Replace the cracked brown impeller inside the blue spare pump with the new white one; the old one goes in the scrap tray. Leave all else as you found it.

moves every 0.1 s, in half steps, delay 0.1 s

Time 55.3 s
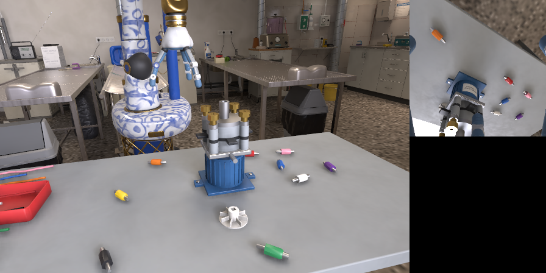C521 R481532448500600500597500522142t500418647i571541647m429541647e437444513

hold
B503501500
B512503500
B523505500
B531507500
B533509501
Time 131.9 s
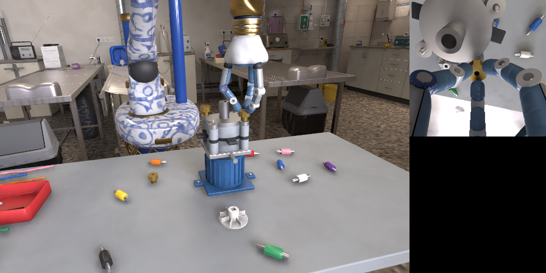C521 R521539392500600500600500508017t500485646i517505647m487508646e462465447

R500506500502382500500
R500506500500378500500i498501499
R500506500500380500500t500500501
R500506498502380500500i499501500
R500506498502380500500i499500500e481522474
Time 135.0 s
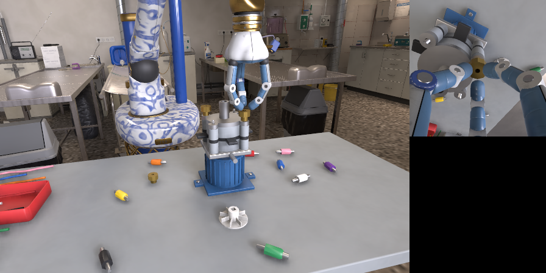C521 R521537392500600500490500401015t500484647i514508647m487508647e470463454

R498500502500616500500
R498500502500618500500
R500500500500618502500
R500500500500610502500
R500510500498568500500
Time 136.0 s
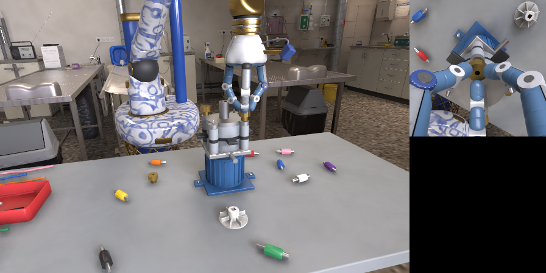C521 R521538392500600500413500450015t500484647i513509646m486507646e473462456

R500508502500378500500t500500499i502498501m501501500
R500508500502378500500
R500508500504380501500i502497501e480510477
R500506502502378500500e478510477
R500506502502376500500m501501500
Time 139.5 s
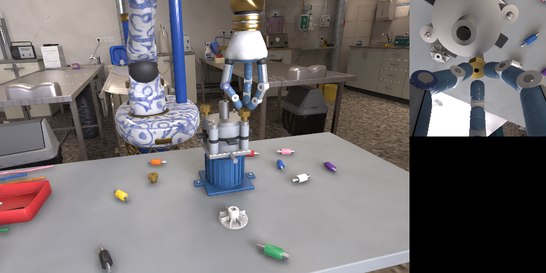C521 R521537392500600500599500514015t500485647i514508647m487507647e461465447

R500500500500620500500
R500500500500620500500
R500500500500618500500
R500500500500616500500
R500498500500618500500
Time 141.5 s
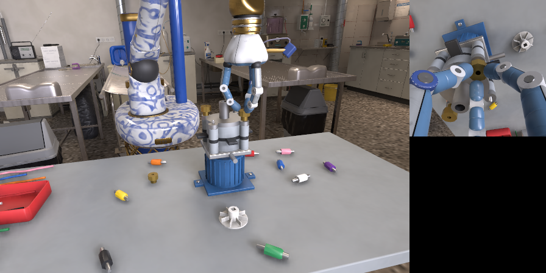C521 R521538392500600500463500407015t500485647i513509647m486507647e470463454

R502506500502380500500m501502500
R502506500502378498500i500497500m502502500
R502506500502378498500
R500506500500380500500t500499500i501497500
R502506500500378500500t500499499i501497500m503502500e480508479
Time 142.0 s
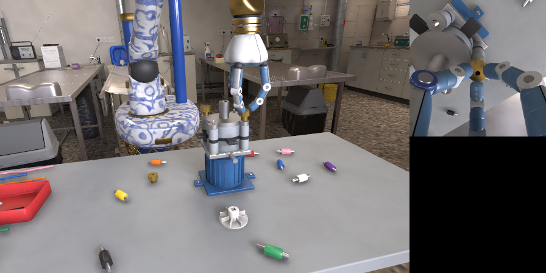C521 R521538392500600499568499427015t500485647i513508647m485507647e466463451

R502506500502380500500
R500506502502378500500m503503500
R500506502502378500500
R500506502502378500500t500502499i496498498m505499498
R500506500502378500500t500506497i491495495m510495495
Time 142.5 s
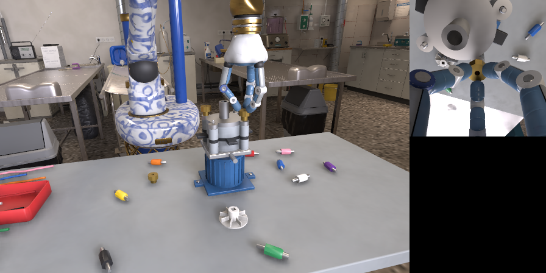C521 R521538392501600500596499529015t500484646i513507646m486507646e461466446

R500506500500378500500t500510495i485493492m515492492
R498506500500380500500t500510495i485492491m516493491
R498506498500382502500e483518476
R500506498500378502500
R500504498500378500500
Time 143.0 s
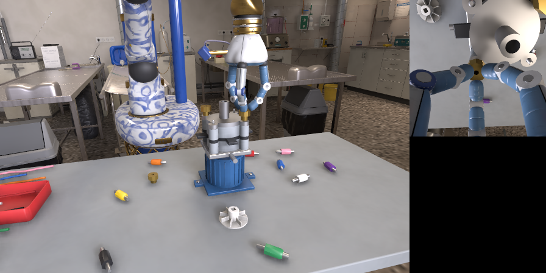C521 R521538392500600500515500599012t500486645i512507646m487506645e457469441

R501504496500388500500
R501504496500428500500
hold
hold
hold
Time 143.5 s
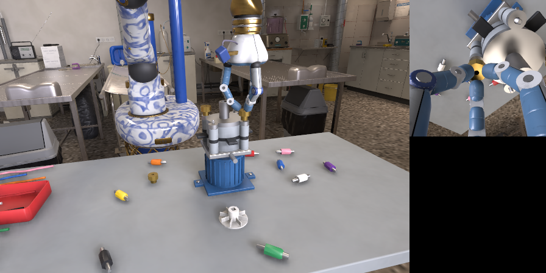C521 R521538392500600500462500593012t500486645i513507646m487506645e455471438

R502496498t500508496i486492492m514493492
R502488498500506500500t500503499i493496496m508497496
R502486498500548500500t500498501i500500499m500501500
R500488498498594500500i498499499m501500500
R500498500498612500500t500496503i504502503m495503503
R500500500498616500500i503502502
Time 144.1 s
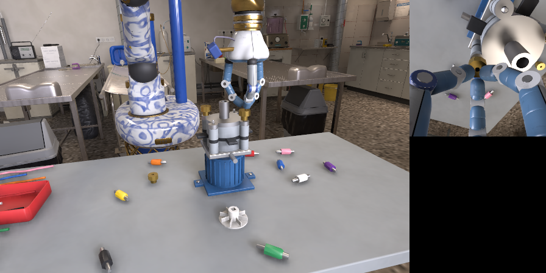C521 R521537392500600500509500600010t500485645i511506645m489506645e457469442

R500498500500618500500e511490515
R500498500500616500500
R500500500500618500500
R500500500500620500500
R500500500500620500500
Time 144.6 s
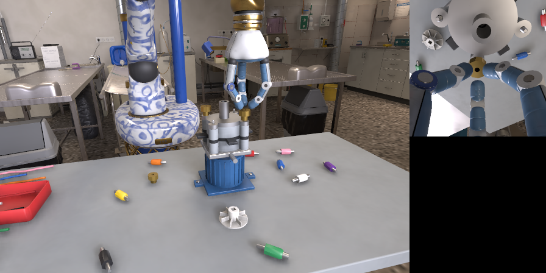C521 R521536392500600500589500546015t500484647i513508646m487507646e460466445

R500498500500616500500
R500500500500618500500
R498500500500618500500
R498500500500618500500
R500500500500620500500
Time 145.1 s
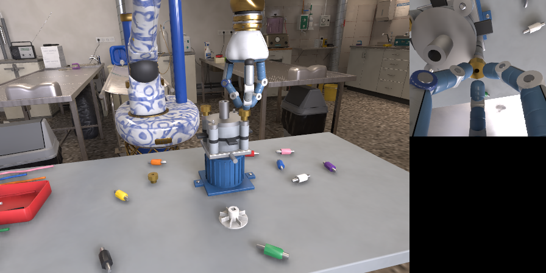C521 R521537392500600500572500431015t500484647i513508646m487507646e466463451

R500498500500620502500
R500498500500618502500e510496510
R500500502498618500500
R500500500498618500500
R500500500500618500500
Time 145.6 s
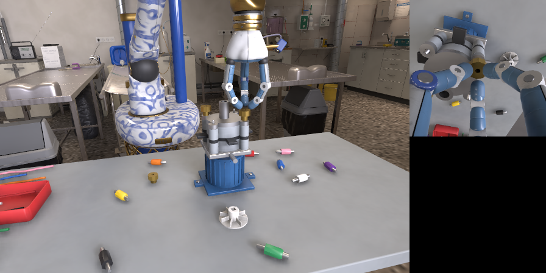C521 R521537392500600500480500402015t500484647i513508646m487507646e469462453

R500500500500618500500
R500500502500620500500
R500500502500608502500
R498510500500566502500
R498520500500514500500
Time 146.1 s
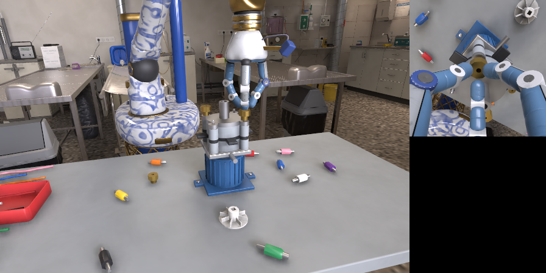C521 R521537392500600501403500474015t500484647i513508646m487507646e473462457

R500514500500454500500
R500508500500406500500
R502508500500384500500
R500508500500378500500t500500499i501499501m500502501
R500508500502378500500
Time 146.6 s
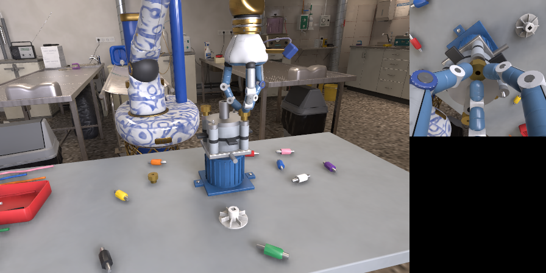C521 R521538392500600499434499425015t500485647i513509646m486507646e471462455

R502508500502380500500e480508479
R502508500502380500500
R502508500502378498500i501498502
R502508500502378500500i502498502m501502501
R500508500502378500500
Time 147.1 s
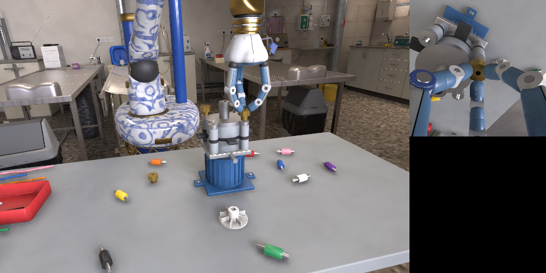C521 R521538392500600499540499408015t500484646i512508646m486507646e466463451

R500510500502380500500
R500510500502378500500
R500510500502378502500i503499501m502503500
R500510500502378502500i504499501
R500510500502380500500
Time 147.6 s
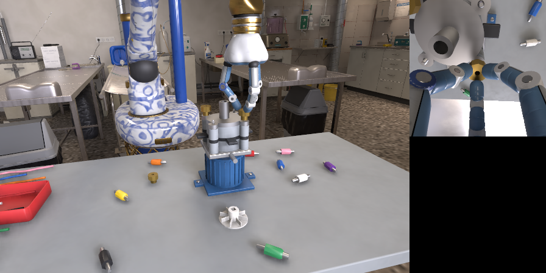C521 R521538392500600499599500485014t500484646i512507646m486507647e463465448

R500508500502378500500m502504501e481516475
R500508500502378500500t500500501i504500502e481518475
R500508500500380500500e482516478
R500508502500380500500e484516480
R500508500500380502500i503501502m500504501e484518478
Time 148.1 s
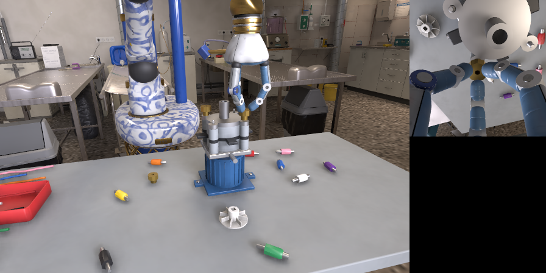C521 R521538392501600500556500583014t500484647i514506646m487507646e458468442

R500508500500380502500i503502502
R500508500500386500500
R500508498500430500500
R500508498500474500500i503502502m499503501
Rm499501500
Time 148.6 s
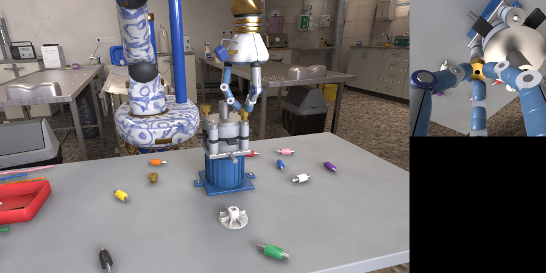C521 R521538392500600500464500593015t500485647i513507646m488510647e455472438

Rm499500500
Rm499498500
R500498498m500497499
R500490498500506498500i504502502
R500490500500548498500
R500494502500594500500i499500499m500499500
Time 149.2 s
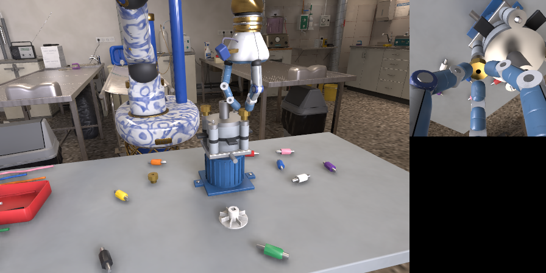C521 R521537392500600500477500597017t500484647i516509648m487508646e455471439

R500498500500614500500i497499498
R500498498500618500500
R500500500500618500500
R500500500500618500500
R500500500500620500500
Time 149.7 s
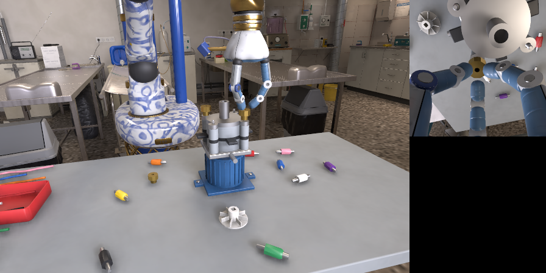C521 R521537392500600500577500564015t500484647i514508646m487508647e459467444

R500500500500616500500e512492513
R500500500500616500500
R498498500500618500500
R500498502500618502500
R500500500500620502500
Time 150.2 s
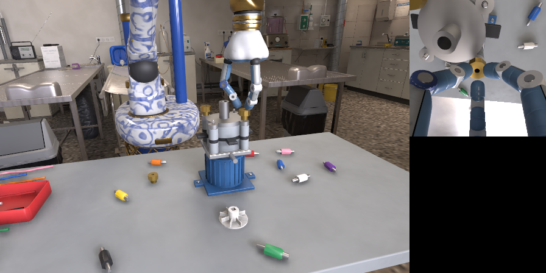C521 R521536392500600500591500458015t500484647i514508646m487508647e464464449

R500500500500618500500
R498500500500618500500
R498500500500616500500
R500500500498616500500
R500500500498618500500
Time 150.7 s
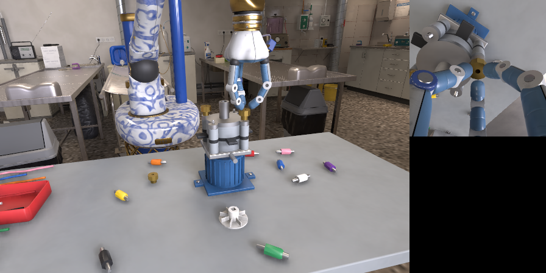C521 R521537392500600500502500400015t500484647i514508646m487508647e468463453

R500500500500618500500
R500500500500616500500e511500508
R500500500500608500500
R500508502500570500500
R500516502500516500500
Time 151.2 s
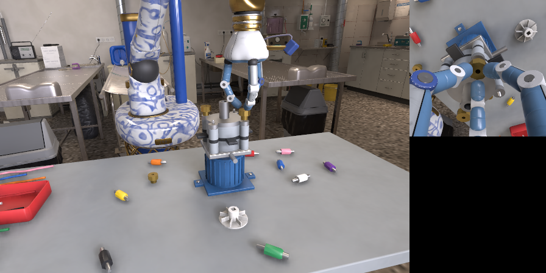C521 R521537392501600500421501439015t500484647i514508646m487508647e471462455

R498512500500454500500
R500508500500404500500
R500508500500384500500
R502508500500380500500i500499501m500502501
R502508500502378500500t500500499i500498501m500503501
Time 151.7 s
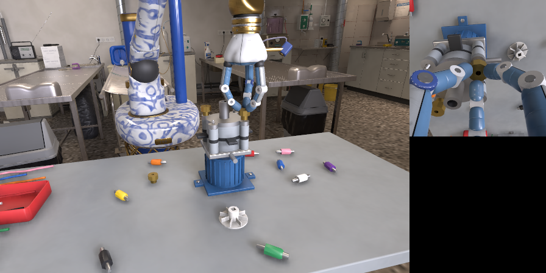C521 R521538392500600499484499401015t500484647i513509646m486506646e469463453

R500508500502378500500
R500508500502380500500m501503501
R500508500502380500500i501498501e480508477
R502508500502378500500i501497501m501504501e480510477
R502508500502378500500m502504501e482510480
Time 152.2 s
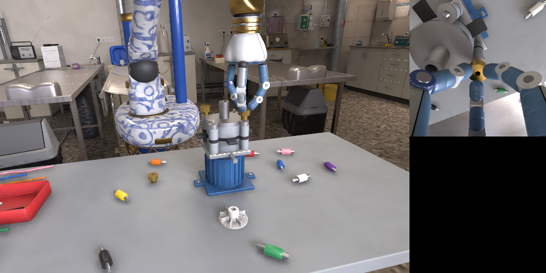C521 R521538392500600500583499444015t500484646i512508646m486506647e464464449

R500508500502380500500i502498501e484512480
R500508500502380500500e484512480
R500508500500378500500e484514480
R500508500500380500500m502504501e484514480
R500508500500380502500i502500501m501504500
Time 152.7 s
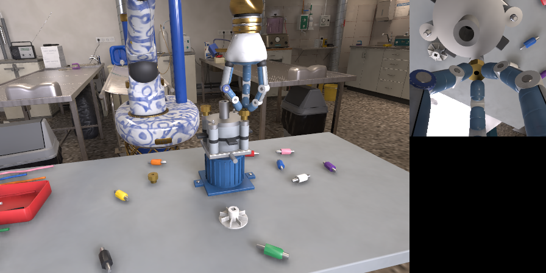C521 R521538392501600500587499550014t500484646i512506646m487509647e459467444

R500508498500378502500t500500501
R500508498500378500500i503501502
R501508496502378500500m499499500
R500508498500380500500i504501502m499497500
R502508498500390498500
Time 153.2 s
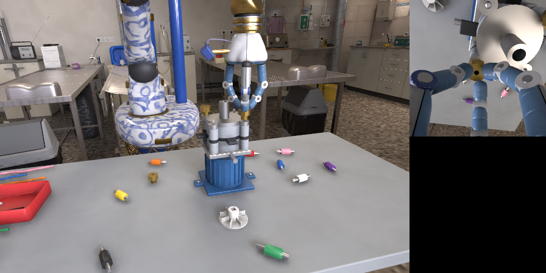C521 R521538392500600500492500600014t500485646i513507646m487510647e456470440

R502508498500430498500
R502508498500474500500i503502502
hold
hold
R502498498t500493501i508504502m495502500
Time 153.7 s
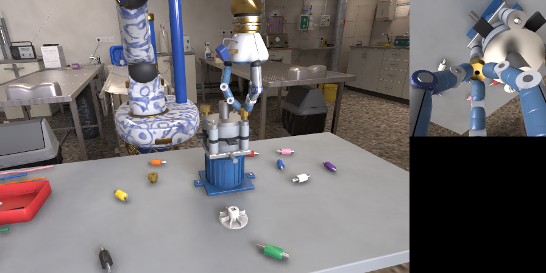C521 R521538392500600500462500593014t500486646i513507646m487508647e455472438

R502490498500506498500t500487501i513507501m492504500
R500490500500544498500t500489500i512507500
R498494502500586500500t500496499i504503499e506490509
R500498500500604500500i499500499
R500500498500606500500i497499500
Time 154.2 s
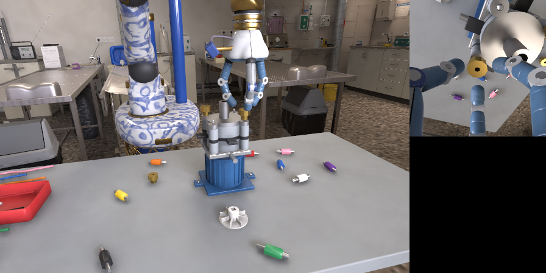C521 R521536392500600500505500600036t500474647i524514647m479512647e456470440

R500498500500608500500t500501500i497499500
R500498500500610500500
R500500500500608500500
R500500500500608500500
R500500500500608500500
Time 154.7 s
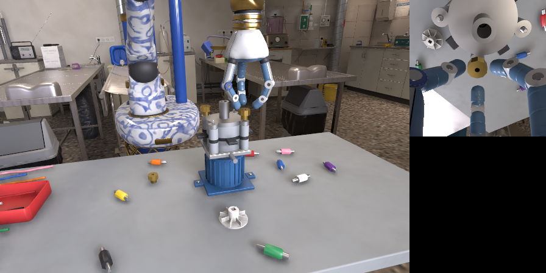C521 R521536392500600500592500538033t500475646i521513647m479512647e460466445

R500502502500602500500
R500512502500562500500
R498522500500520500500t500502500i497498500m503498500
R498520498t500508500i492495500m508495500
R500512500t500505500i495497500m505497500
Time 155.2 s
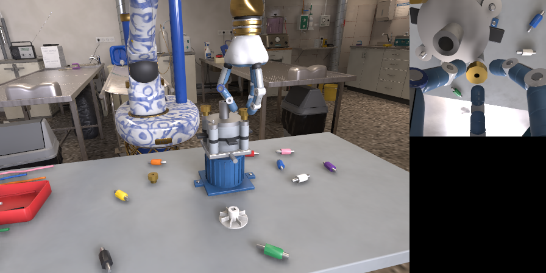C521 R521540392500600500600500491027t500478647i518511647m481511647e462465447

Rt500505500i495497499m505497499
Rt500503499i496497498m504498498
Rt500508497i490494495m511494495
Rt500512494i484491491m517491491
Rt500514493i483490490m518490490
R500500500500494500500
R500500500500460500500
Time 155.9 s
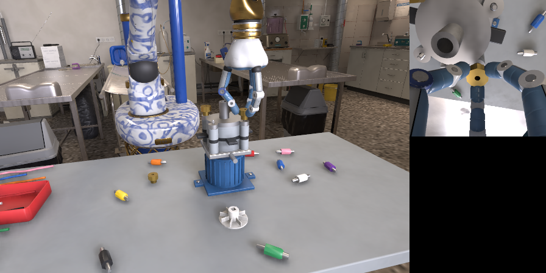C521 R521540392500600500600500493020t500481646i515509646m484509647e462465447

R500500500500422500500e485510483
R500500500500406500500
R502500500500402500500
R502500500500402500500
R500498500500408500500
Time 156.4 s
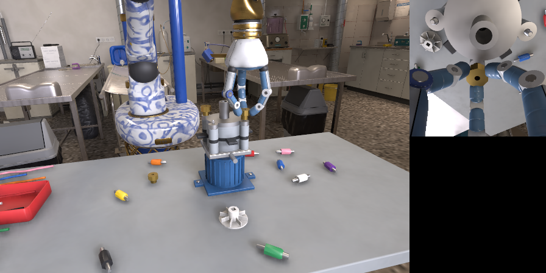C521 R521540392500600500571500570020t500481646i515509646m484508647e458468443

R500496500500444500500
R500492500500482500500i485489491m518493490
hold
hold
hold
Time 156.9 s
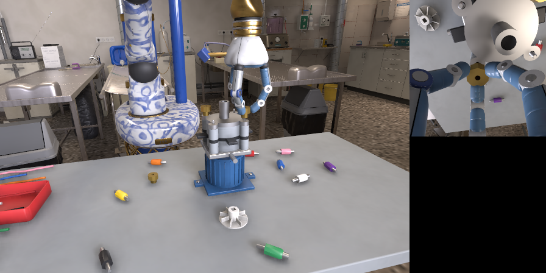C521 R521539392500600500552500585020t500481646i516509646m485509646e458468442

R500478500
R502456502t500509496i488493494m511494495
R504448511500508500500
R509454526500522500500
R523470558500548500500m512494494
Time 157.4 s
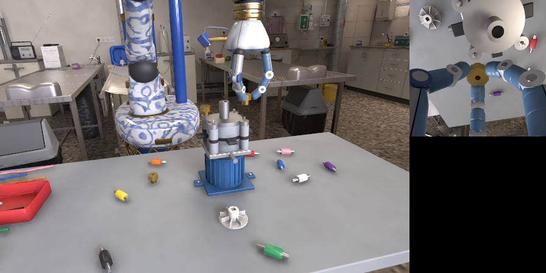C521 R522531394500600500556500583021t500481646i516509647m484509647e458467444

R537488587502572500500i487492494m513494494
R544498603502584500500t500511495i486491492m515493492
R545502608500592500500t500512494i484490491m516491491
R543516607500596500500t500513494i483490490
R542534603500602500500m516491491
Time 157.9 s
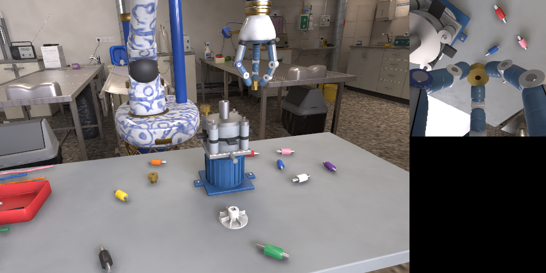C521 R534530422500600499599500515020t500482646i516509647m485509646e463456461

R535560587500604500500
R528582571500602498500e526500514
R523596556500596498500e530508502
R519604547500592498500
R519608547500592498500
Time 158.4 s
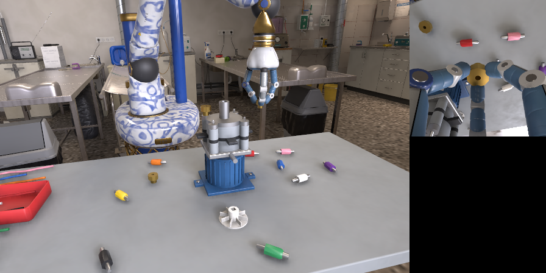C521 R542553441499600500570500428020t500482646i516509647m485509646e472456466

R517604544500588498500
R516594540500578498500
R512580531500562498500
R506564518500540498500
R505550507498520500500
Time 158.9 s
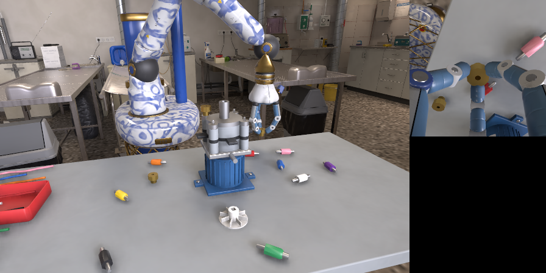C521 R546577450500600501513501401020t500482646i516509647m485509646e485463466

R501542504
R500538502t500509496i487492493m513494494
R498524500500500498500t500503499i495497498m504498498
R500510498t500499500i501500500m499500500
R500502500t500499500i501501500m499501500
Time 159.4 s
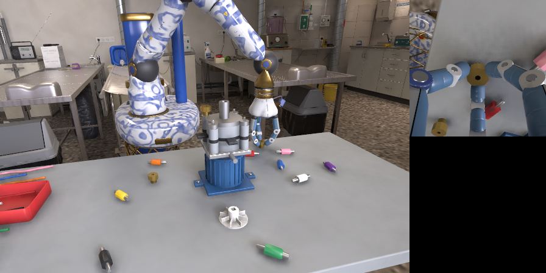C521 R546585451500600500510500400022t500480646i516509647m483509647e489466465

R500500500t500498500i502501500m499501500
Rt500498500i502501500m499501500
Rt500497500i503501500m498501500
Rt500498500i502501500
Ri502501500m498501500
R500494500m498501500
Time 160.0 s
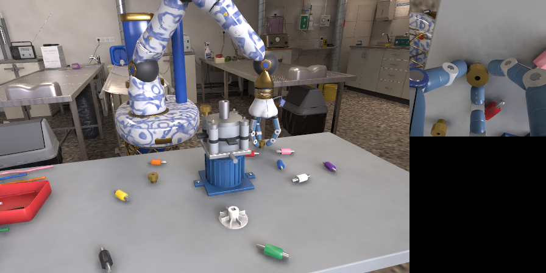C521 R546585451500600500510500400029t500477647i520511647m481511647e489466465

R500484500
R498464500500502500500
R495440495500510500500t500503500i497498500m503498500
R485416485500538500500t500505500i495497500m505497500
R473400474500566500500i495497500
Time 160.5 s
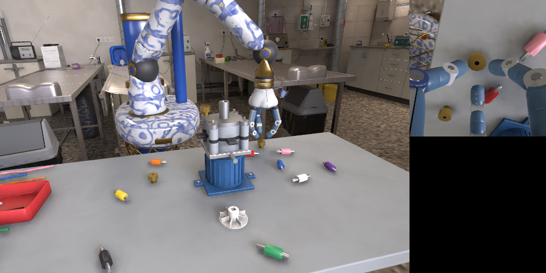C521 R544572449501600500496500400026t500479647i518510647m482510647e482460469

R464392466500584502500t500505500i495497500m505497500
R461388463502596502500t500502499i496498498m503498498
R461390461502600502500t500506498i491495496m509495496
R458392456500600502500t500501500i498499499m502499499
R444404445500606502500t500505498i494496497m506497497
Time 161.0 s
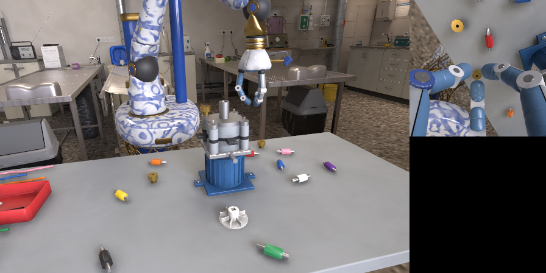C521 R535545440501600500427501432011t500485645i511506645m489506645e471451477

R432424435500612502500t500508497i490494495m510495495
R422454424500608502500t500499501i503502502m497502502
R411478416500606502500
R410494414500600502500
R415500417500594502500
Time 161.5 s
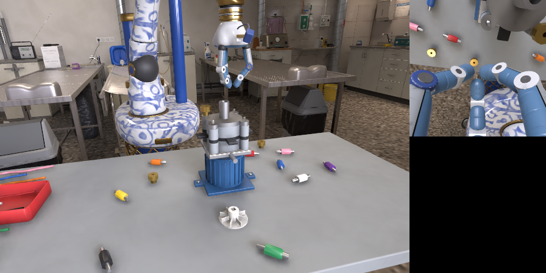C521 R514531421501600500404501527011t500486646i511506646m488507646e462448480

R432504435500574502500
R447508450500556502500
R469514471500534502500
R486522487500514502500
R495526495498504500500
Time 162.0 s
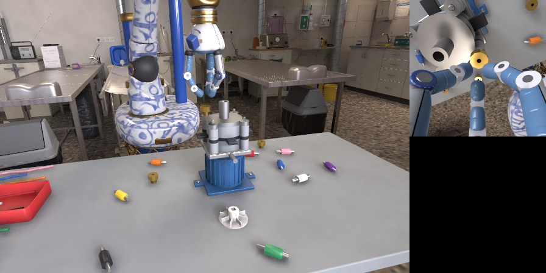C521 R500534407500600501432499573014t500485646i513507647m487507646e462449475

R498526500
R500526502
R500522500
R500514500
Ri502500501
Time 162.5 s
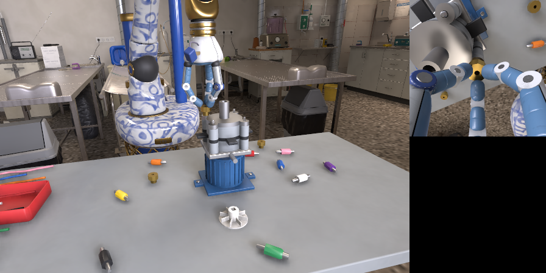C521 R499539406500600499432501574013t500485646i511507645m487507646e462450474

Ri503501502
R504510501502500500500
Ri503501503
Ri504501503
R502510500500492500500i504501504
R502510500500450500500
